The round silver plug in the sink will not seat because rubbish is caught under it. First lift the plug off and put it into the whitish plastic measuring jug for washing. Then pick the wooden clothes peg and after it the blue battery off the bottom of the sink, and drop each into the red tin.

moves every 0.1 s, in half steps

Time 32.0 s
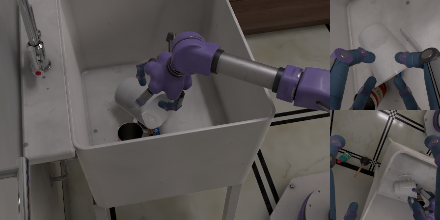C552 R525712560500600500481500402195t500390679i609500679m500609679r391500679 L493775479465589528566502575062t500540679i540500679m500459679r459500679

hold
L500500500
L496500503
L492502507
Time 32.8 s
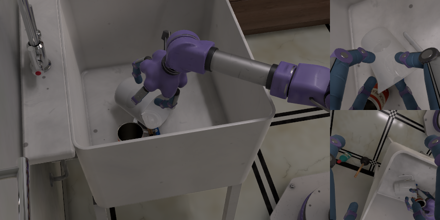C552 R525712560500600500481500402195t500390679i609500679m500609679r391500679 L489776483465589529566501575062t500540679i540500679m500459679r459500679

L485498517
L482490518501500503500
L482486518503500504500
L481482520502500505500
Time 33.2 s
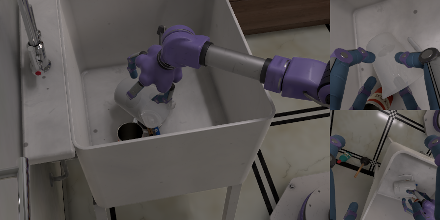C552 R525712560500600500481500402195t500390679i609500679m500609679r391500679 L485774486464588530566502575062t500540679i540500679m500459679r459500679

L481482520502500505500
L479480523502500505500
L476480526502498505500
L473482527502498505500r501500500
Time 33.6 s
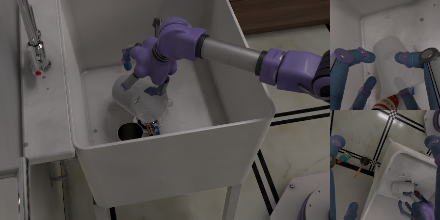C552 R525712560500600500481500402195t500390679i609500679m500609679r391500679 L481770491460587530565504576062t500540679i540500679m500459679r459500679

L469482529502500505500
L472486528502500505500
L476488526502500505500
L482490518502500505500
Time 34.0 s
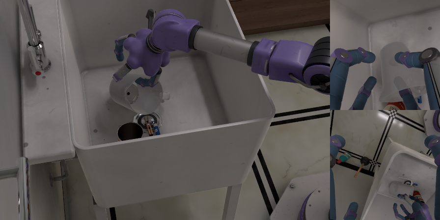C552 R525712560500600500481500402195t500390679i609500679m500609679r391500679 L475767497457585531565505576062t500540679i540500679m500459679r459500679

L488494510
L495496506501500503500
hold
hold
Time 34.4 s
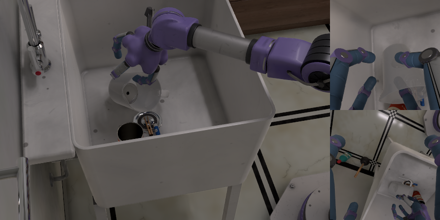C552 R525712560500600500481500402195t500390679i609500679m500609679r391500679 L474767498456584532565506576062t500540679i540500679m500459679r459500679

hold
L495500504r501500499
L491498509501500503500
L486496513
L487496516501498503500
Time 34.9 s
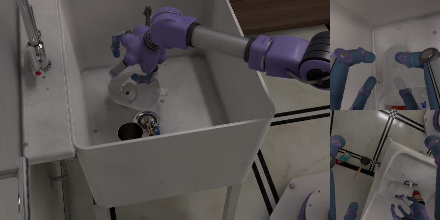C552 R525712560500600500481500402195t500390679i609500679m500609679r391500679 L472766499455583532565506576062t500540679i540500679m500459679r459500679

L481494520
L479498523499500502500
L474498525498500504500
L477500524
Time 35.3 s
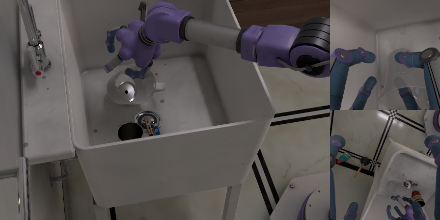C552 R525712560500600500481500402195t500390679i609500679m500609679r391500679 L468766504453583531564508576062t500540679i540500679m500459679r459500679

L477500522501498503500
L481500520502500505500
L486502515504500511500
L489502512507500513500
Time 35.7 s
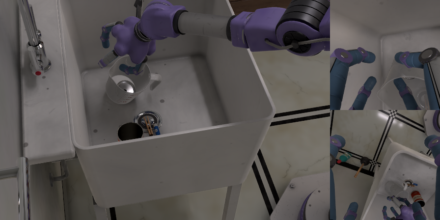C552 R525712560500600500481500402195t500390679i609500679m500609679r391500679 L464766508449580532564510577062t500540679i540500679m500459679r459500678

L492502512507500513500
L493502510507500513500
L495498506
L495494504
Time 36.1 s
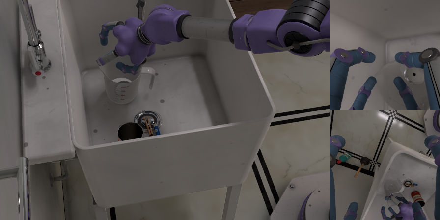C552 R525712560500600500481500402195t500390679i609500679m500609679r391500679 L462766510443574535563511577062t500541679i540500679m500459679r459500678

L493488505
L495486506
L495486504
L495484504
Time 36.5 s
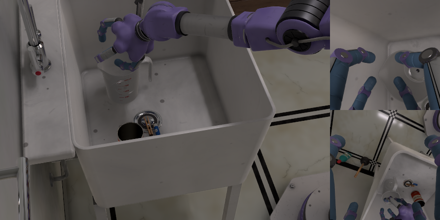C552 R525712560500600500481500402195t500390679i609500679m500609679r391500679 L461763511443574535563511577062t500541679i540500679m500459679r459500678

L495480504498500499500
L497476501497500496500
L500472500496500494500
L501470498496500494500
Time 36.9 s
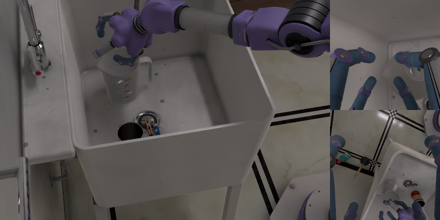C552 R525712560500600500481500402195t500390679i609500679m500609679r391500679 L460758511445576534563511577062t500541679i540500679m500459679r459500678

L501470498496500495500
L505474496496500495500
L504480497
L503486499499500497500
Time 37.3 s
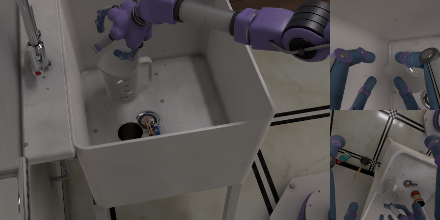C552 R525712560500600500481500402195t500390679i609500679m500609679r391500679 L461753511447579532563511577062t500541679i540500679m500459679r459500678

L500494500
hold
hold
hold
L503502499501496498500t500494500i491500501m500506500r510500501
